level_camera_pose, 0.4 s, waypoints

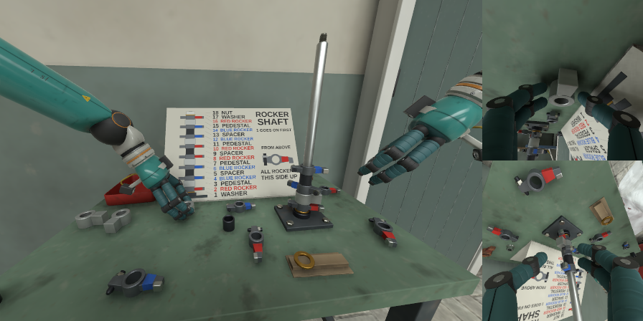R 251 107 292, -54 79 28, -56 -10 -82, 43, tips 0 -31 146, 12 29 146, -12 29 146. L -142 229 363, 52 85 12, -24 1 97, 43, tips 0 30 145, 12 -30 147, -12 -29 146. Base. Head -6 17. Camera 251, 0 29 96, 100 0 0
R563527323446579528444490418043t500500500i500500500m500500500 L465557341552585512476501597043t500500500i500500500m500500500 B500500500 E500500

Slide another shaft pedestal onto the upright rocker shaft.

Rt500499500i500499500 L465557341552585512476501597033t500495500i500505500m500504500
